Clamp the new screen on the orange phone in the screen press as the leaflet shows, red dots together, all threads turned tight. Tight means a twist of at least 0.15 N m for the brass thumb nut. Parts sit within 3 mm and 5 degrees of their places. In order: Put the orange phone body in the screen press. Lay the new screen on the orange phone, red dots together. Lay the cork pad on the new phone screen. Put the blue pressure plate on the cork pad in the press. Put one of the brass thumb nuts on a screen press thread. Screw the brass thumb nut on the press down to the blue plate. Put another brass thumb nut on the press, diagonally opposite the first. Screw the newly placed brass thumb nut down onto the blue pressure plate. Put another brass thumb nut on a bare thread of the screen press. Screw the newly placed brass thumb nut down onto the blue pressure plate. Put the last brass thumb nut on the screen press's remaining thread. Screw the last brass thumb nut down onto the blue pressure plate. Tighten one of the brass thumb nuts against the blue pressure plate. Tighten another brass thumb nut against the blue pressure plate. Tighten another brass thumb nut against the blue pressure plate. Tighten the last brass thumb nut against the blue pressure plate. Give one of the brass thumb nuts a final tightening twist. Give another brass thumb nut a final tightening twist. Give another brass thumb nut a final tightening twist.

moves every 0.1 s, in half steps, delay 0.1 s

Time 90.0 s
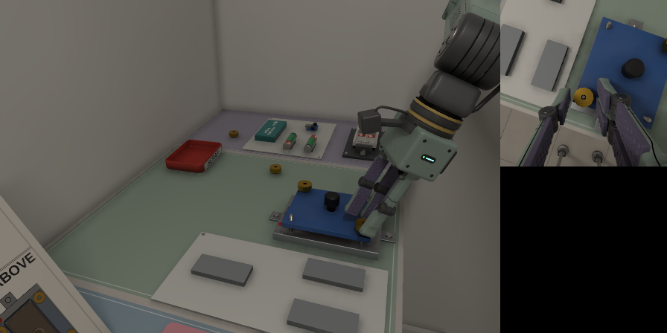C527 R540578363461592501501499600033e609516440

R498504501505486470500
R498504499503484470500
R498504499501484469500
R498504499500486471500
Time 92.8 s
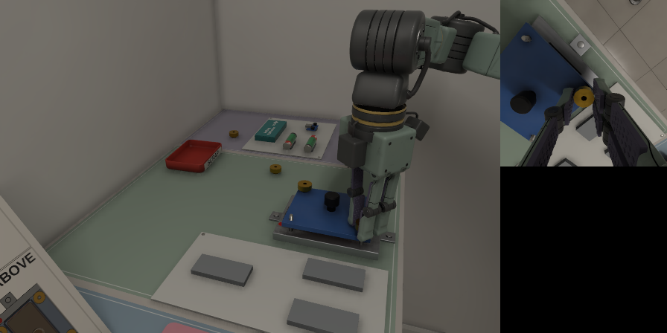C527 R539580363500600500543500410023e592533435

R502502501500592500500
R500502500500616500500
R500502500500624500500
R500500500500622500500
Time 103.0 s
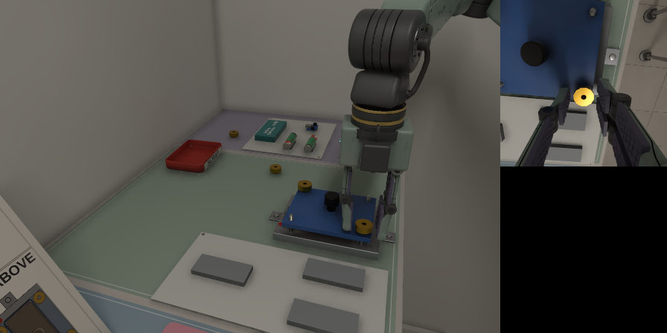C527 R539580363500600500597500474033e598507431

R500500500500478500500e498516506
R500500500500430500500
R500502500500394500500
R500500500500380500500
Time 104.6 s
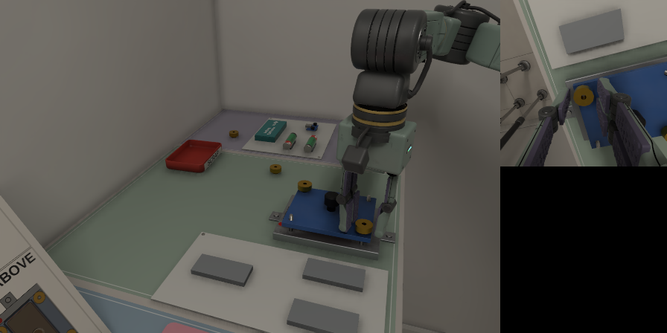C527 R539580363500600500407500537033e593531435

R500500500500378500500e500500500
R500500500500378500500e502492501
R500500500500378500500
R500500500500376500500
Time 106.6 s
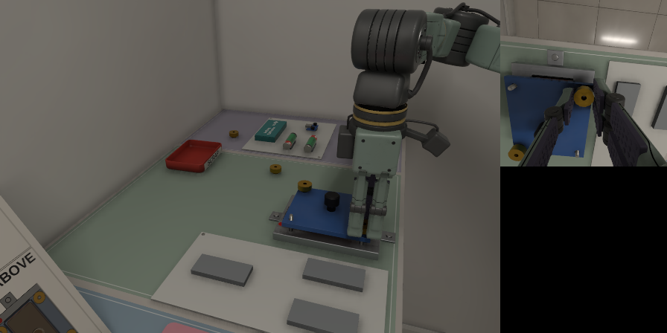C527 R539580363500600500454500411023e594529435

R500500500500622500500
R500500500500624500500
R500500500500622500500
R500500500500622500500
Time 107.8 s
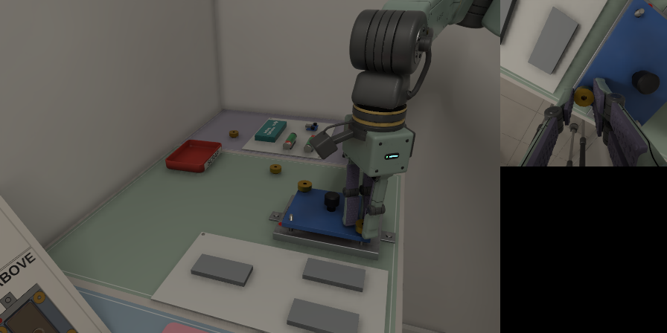C527 R539580363500600500504500600023e597512432

R502500501501622498500e498504499
R502500501501620498500
R502500501501622498500e498502499
R502498501500620500500e498504499
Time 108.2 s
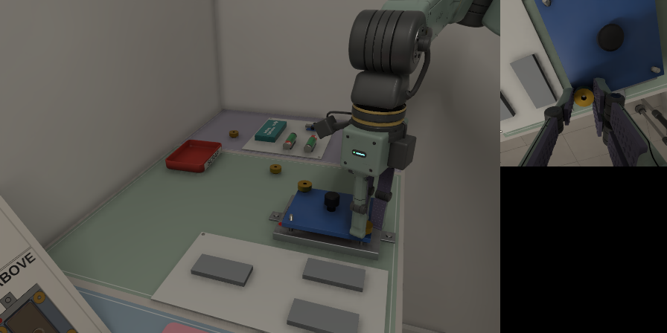C527 R539580363500600500573500568023e597511432

R502498501500622500500
R502498501500624500500e507466490
R502498501500602500500e502486494
R501498498501554498500
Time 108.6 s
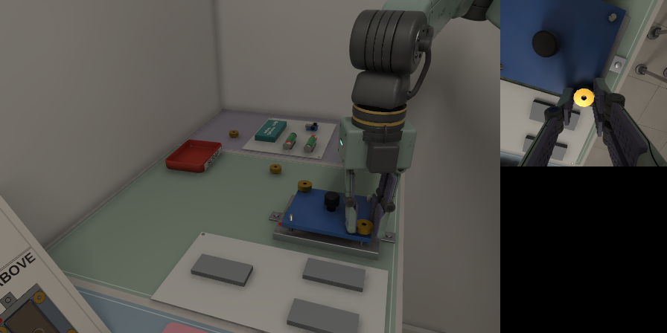C527 R539580363500600500598500480023e598508431

hold
hold
R502498501500500500510
hold
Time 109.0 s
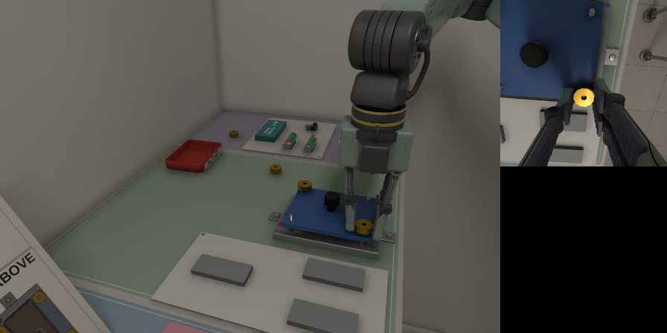C527 R539580363500600500596500473025e598508431

R500500500
hold
R500500500500494500500
R500500500500454500500
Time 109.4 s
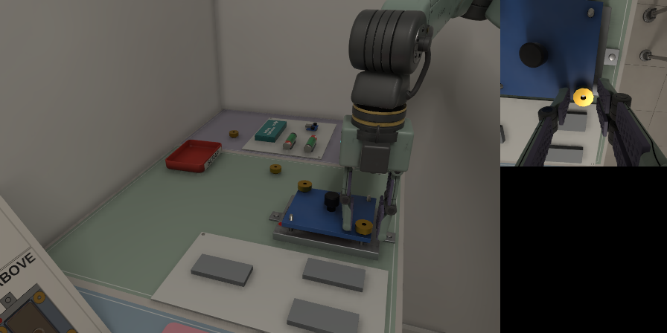C527 R539580363500600500597500475034e598508431

R500500500500408500500
R500500500500384500500
R500500500498380499500e491544510
R500500500500378500500
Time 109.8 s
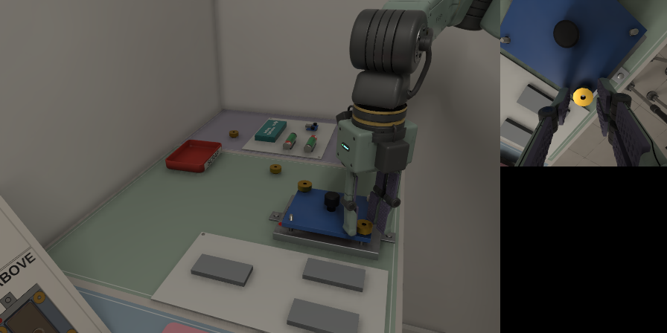C527 R540580363500600500587500549034e596515433

R500500500500378500500
R500500500500378500500
R498500499500378500500
R500502500500376500500
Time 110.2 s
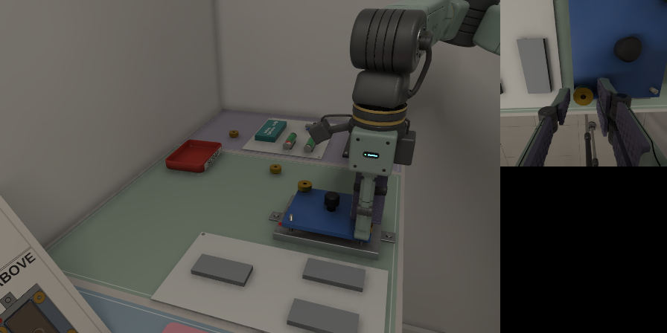C527 R539580363500600500516500599034e595522434

R500500500500378500500
R500500500500376500500e493534502
R500500500500376500500
R500502500500376500500
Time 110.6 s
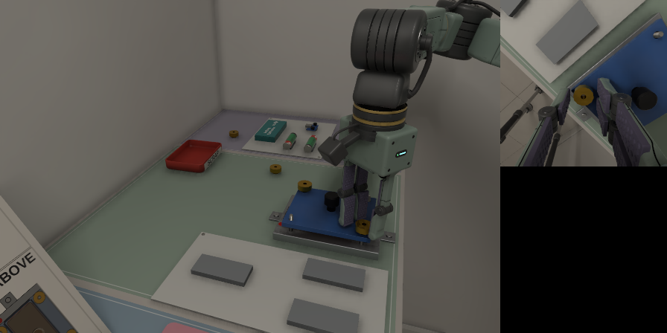C527 R539580363500600500442500581034e594527435

R500500500500376500500
R500500500500376500500
R500500500500378500500e498506499
R500500500500378500500e501488498
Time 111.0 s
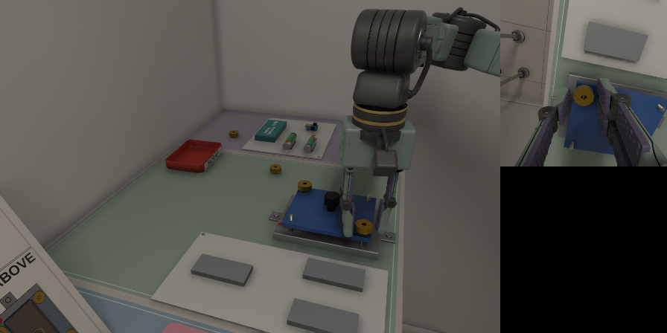C527 R539580363500600500400500493034e593532435

R500500500500378500500
R500500500500376500500
R500500500500378500500e500502500
R500500500500378500500e504486501
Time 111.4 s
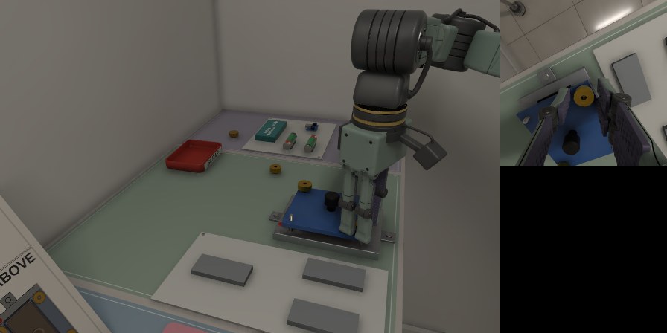C527 R539580363500600500435500424034e593532435

R500500500500378500500
R500500500500376500500
R500500500500382500487
R500500500500424500500
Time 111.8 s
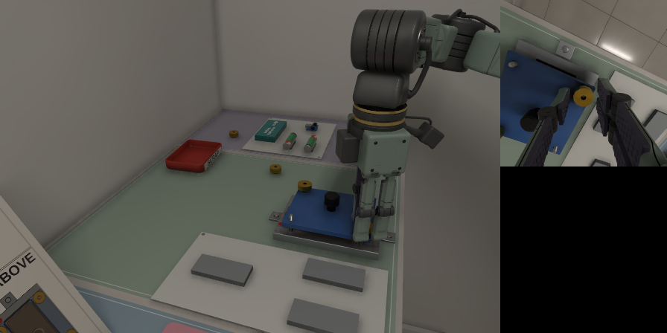C527 R539580363500600500528500404033e593534435

R500500500500470500500
R500500500500494500500
hold
hold
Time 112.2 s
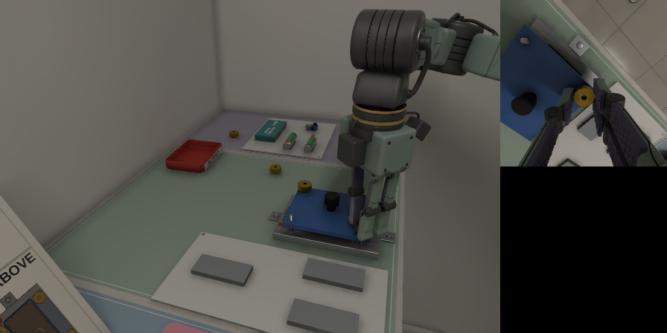C527 R539580363500600500541500409023e592534435

R501500498500506500496
R501500498500546500500
R501500498500592500500
R500500500500618500500
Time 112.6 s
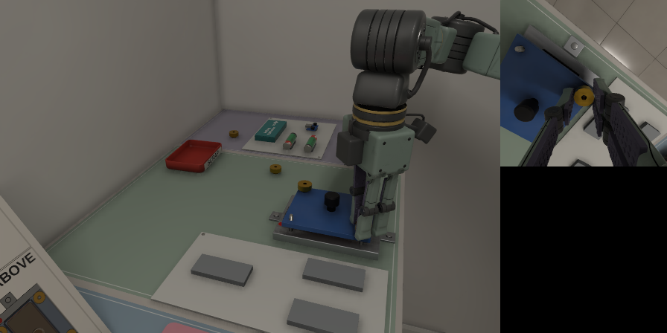C527 R539580363500600500519500402023e593534435

R500500500500622500500
R500500500500622500500
R500500500500622500500
R500500500500622500500
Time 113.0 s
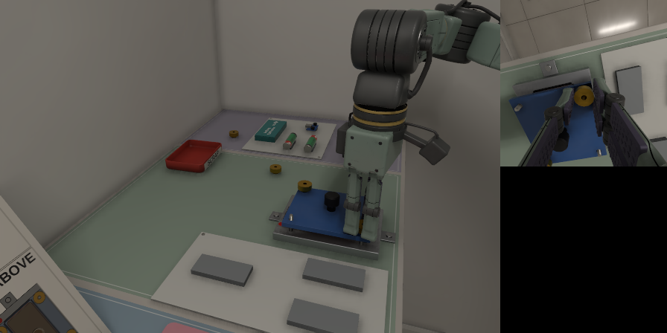C527 R539580363500600500427500431023e594527435

R500500500500622500500
R500500500500622500500
R500500500500622500500
R500500500500624500500
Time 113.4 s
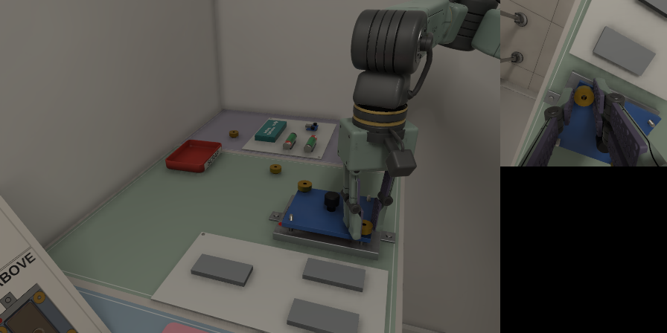C527 R539580363500600500401500514023e595521434

R500500500500622500500
R500500500501622498500
R500500500501624498500
R500500500500620500500e507468492
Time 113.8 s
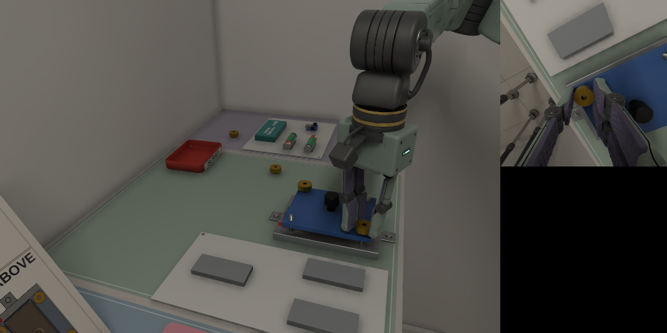C527 R539580363500600500440500580023e596515433

R500498500500624500500e502496501
R502498501500624500500e502498501
R502498501500622500500e499506502
R502498501501624498500e498502499
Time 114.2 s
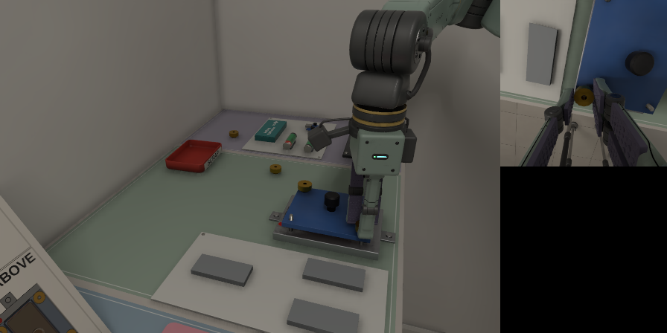C527 R539580363499600500536500593023e597512433

R502498501501622498500e501492498
R502498501500620500500e498504499
R502498501500620500500
R502498501501622498500
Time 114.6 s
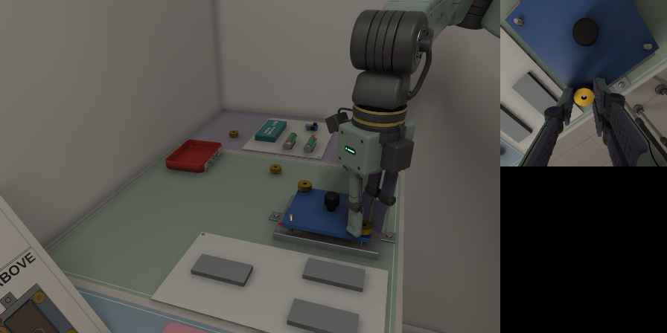C527 R539580363499600500591500540023e597512433

R502498501501618498500e505466489
R502498501500580500500
R502498501500532500500
hold
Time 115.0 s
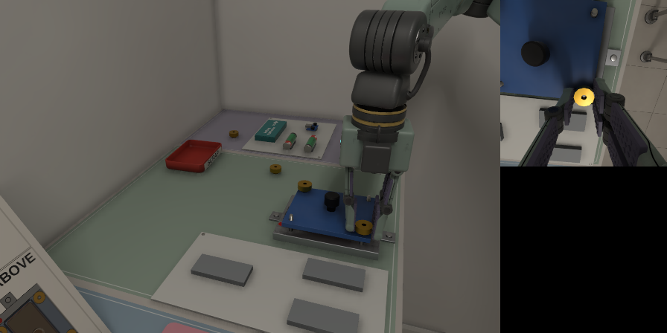C527 R539580363500600500596500473023e598507431

hold
R502498499500500500510
hold
hold
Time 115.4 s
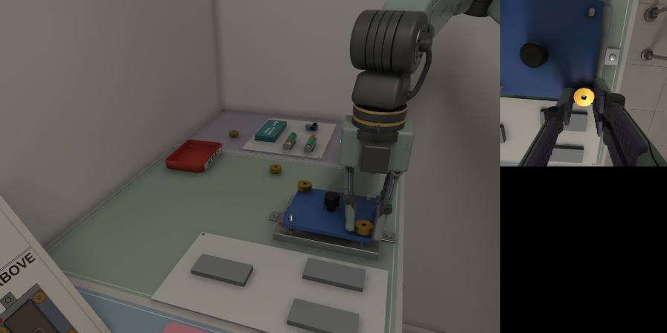C527 R540580363500600500596500473028e598506431

hold
R498500501501476498500
R498500501500430500500
R500500500500392500500
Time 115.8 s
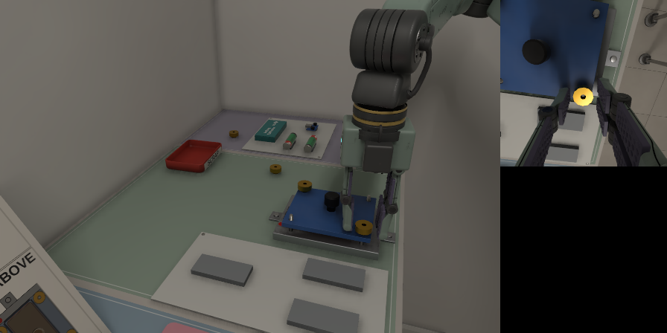C527 R539580363500600500600500496033e598508431

R500502500500380500500
R500500500500378500500
R500500500500380500500e491540508
R500500500500380500500
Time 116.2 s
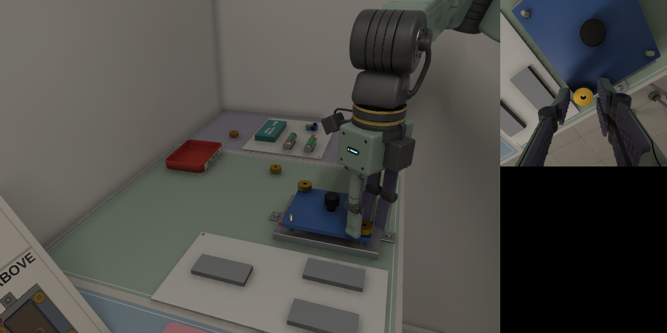C527 R539580363500600500574500567033e597514433

R500502500500378500500
R500500500500378500500
R501500498500376500500
R500500500500378500500
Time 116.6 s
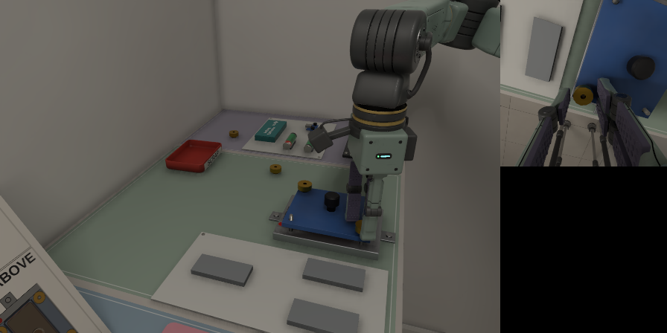C527 R539580363500600500494500600033e595522434

R500500500500376500500
R500500500500378500500e493532502
R500500500500378500500
R500500500500376500500
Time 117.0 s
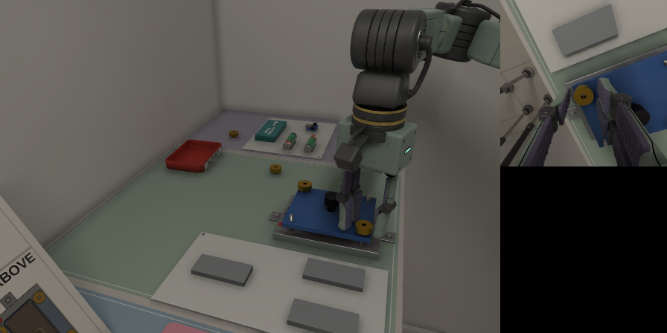C527 R539580363500600500418500557033e594528435

R500500500500380500500
R500500500500378500500
R500500500500376500500e502492501
R500500500500378500500
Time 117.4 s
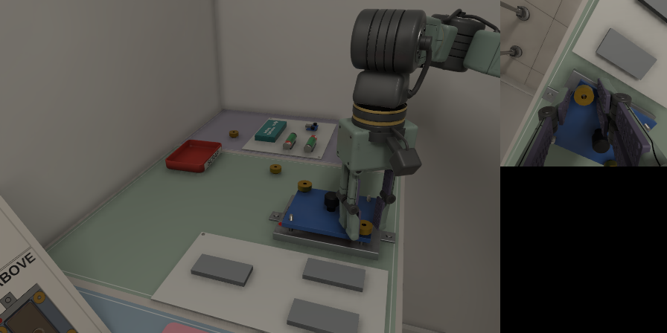C527 R539580363500600500404500471033e593533435

R500500500500378500500
R500502500500380500500
R500500500500380500500e504486501
R500500500500378500500e506478502
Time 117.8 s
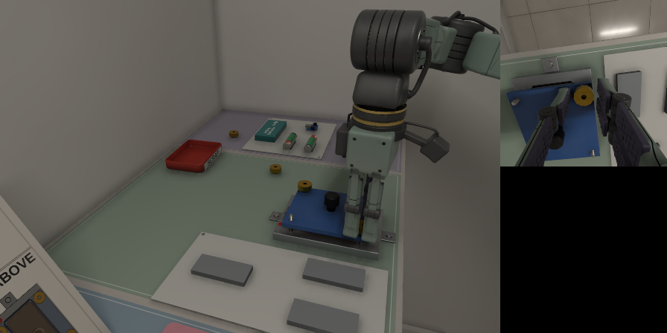C527 R539580363500600500473500404033e593532435

R500498500500376500500
R500500500500402500466
R500500500500448500500
R500500500
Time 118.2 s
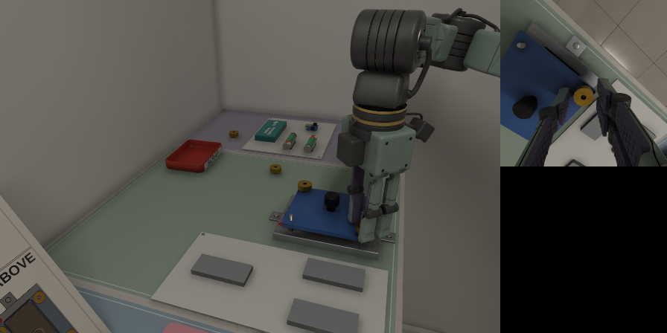C527 R539580363500600500540500408028e593533435

hold
hold
R500500500500500500500
R500500500500522500500
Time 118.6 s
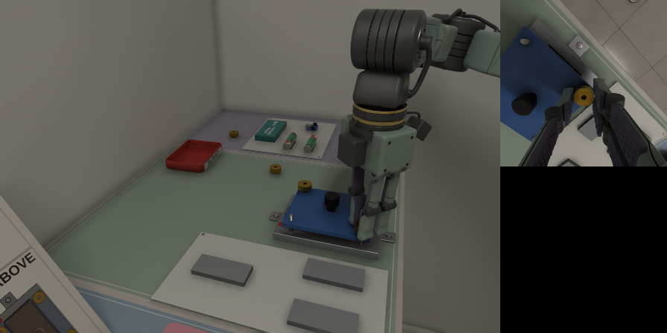C527 R539580363500600500540500408023e593532435

R500500500500570500500
R500500500500608500500
R500500500500620500500
R500500500500622500500
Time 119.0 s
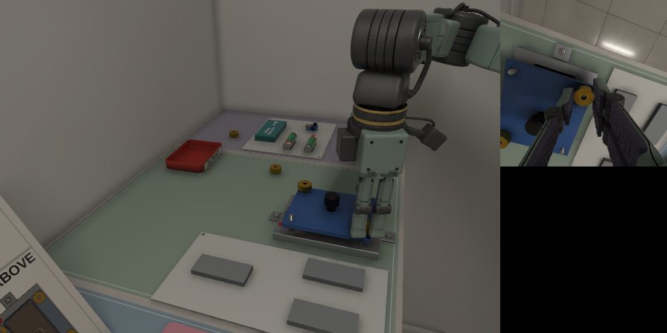C527 R540580363500600500476500403023e594529435

R498500499500624500500
R500500500500624500500
R500500500500624500500
R500500500500626500500
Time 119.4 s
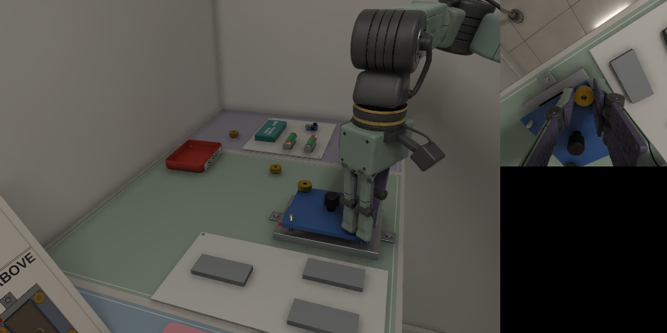C527 R539580363500600500414500449023e594524435

R500500500500622500500
R499500502500622500500
R499500502500622500500
R499500502502620499500
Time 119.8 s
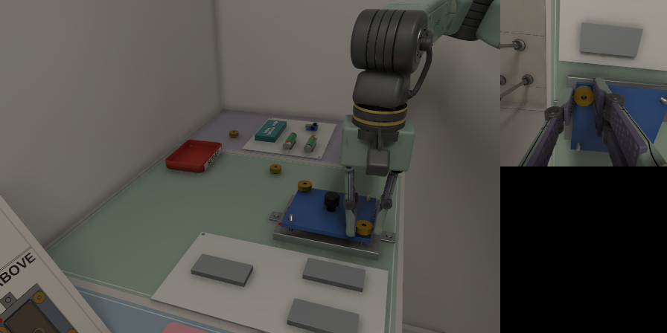C527 R539580363500600499407500536023e596517434

R500500500501624498500e505468491
R502500501500622500500e505484497
R502500501500624500500e500500500
R502500501501622498500e499496498
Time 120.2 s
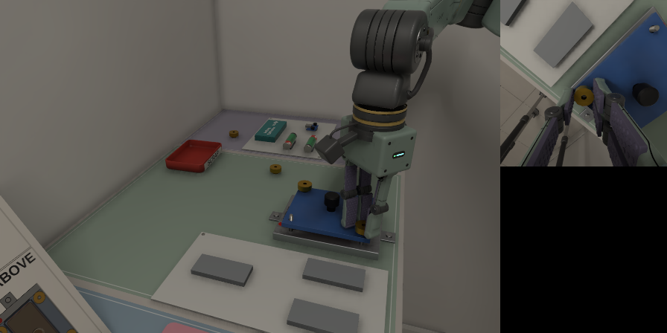C527 R539580363499600500481500598023e597512432

R502500501501622498500e498506501
R502500501501624498500e500500500
R502500501500622500500e499508502
R500500500500626500500e500502500
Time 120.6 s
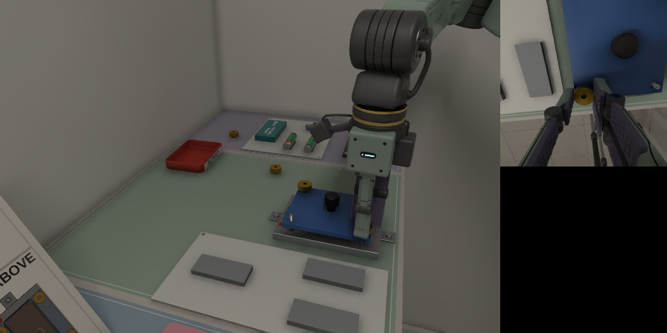C527 R539580363500600500565500576024e597512432

R502500501500624500500e501494498
R502500501501624498500e498502499
R502500501501622498500
R502500501501602498500e503486497
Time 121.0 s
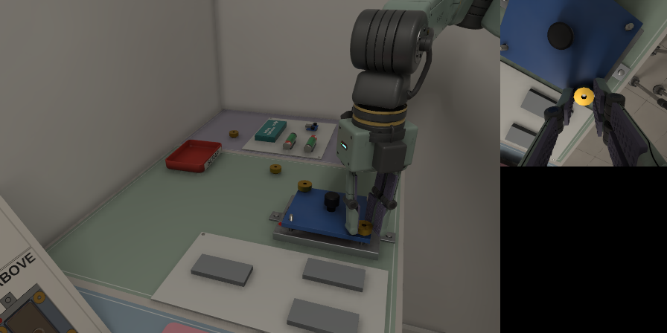C527 R539580363500600500600500509024e597512432

R502500501500556500500
hold
hold
R502500499500500500511
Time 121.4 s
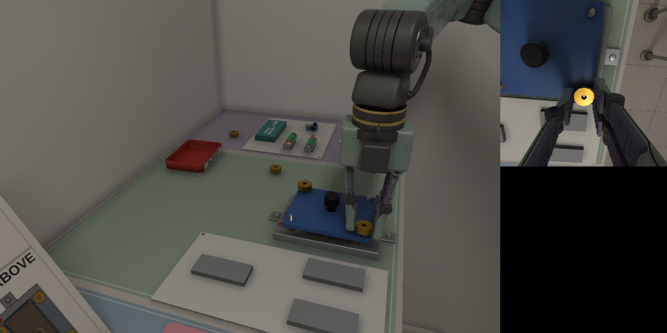C527 R539580363500600500596500473023e597510432

hold
hold
hold
R498498499
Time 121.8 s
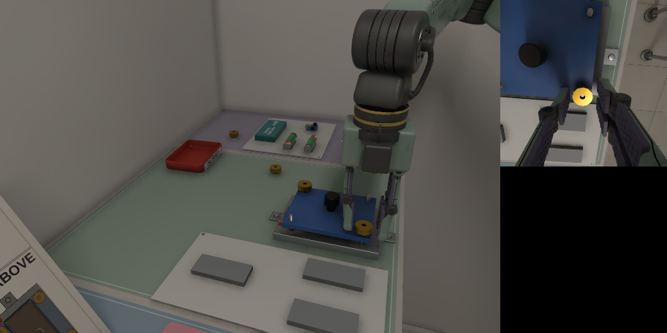C527 R540580363500600500596500473034e598510432

R498480501
R498458506500498500508
R490456526504488501500
R479466550509478505500e514504510
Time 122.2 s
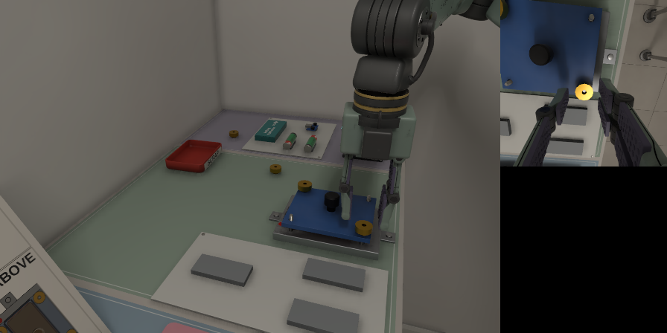C527 R539574364499600500597501474041e598508432

R469482568513472506500e511530520
R468500572513470506500e513530520
R468506574515468506500e516516515
R470508574517468507500
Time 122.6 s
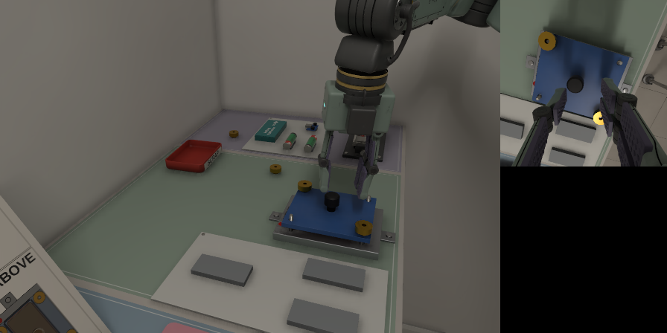C527 R533571378495600508600506495042e601512435

R470506574517470505500
R468508574516470503500
R468506572516470503500
R468506572518470503500
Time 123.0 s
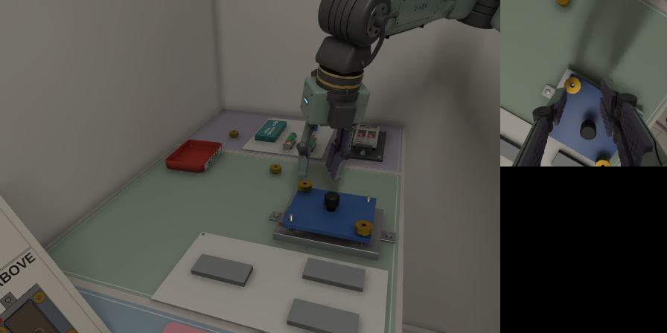C527 R526573394489598518598508519042e605513437

R470506572518470503500
R470506572518470501500
R470506572518472501500
R469506570518472501500
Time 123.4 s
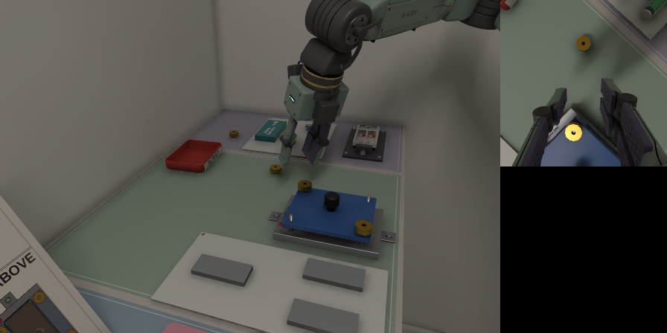C527 R519574412482594528590504543042e608513439

R477504558515478500500
R483504543513484500500
R489502522506490500500
hold
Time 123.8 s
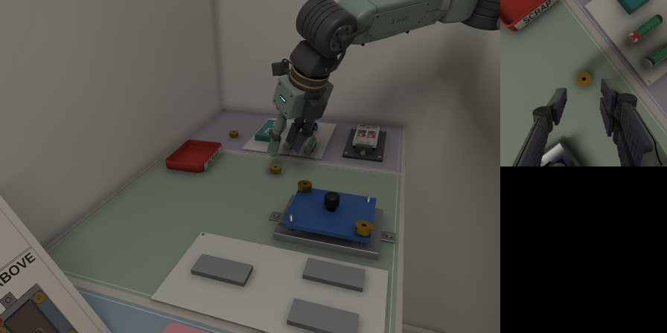C527 R515575421478592534584500555042e610514440

hold
hold
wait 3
R501502498
hold
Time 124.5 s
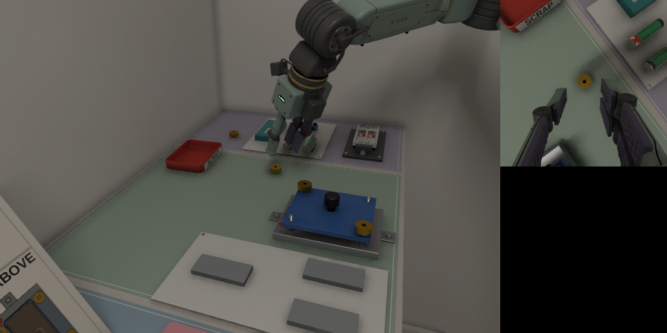C527 R515575421478592533583500555042e610514440

hold
hold
R498514508
R493530517
R487544521
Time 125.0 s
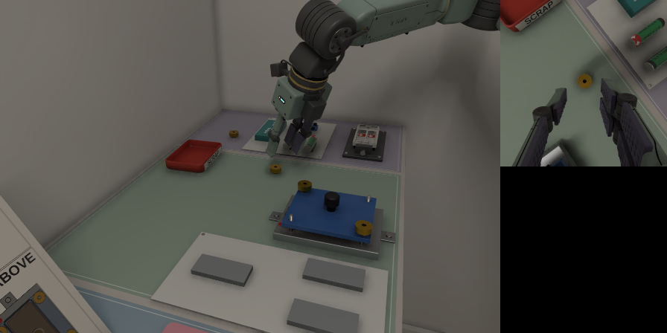C527 R515576421478592534583500555042e609514440

R485548521
R490542518
R494528513
R496514505
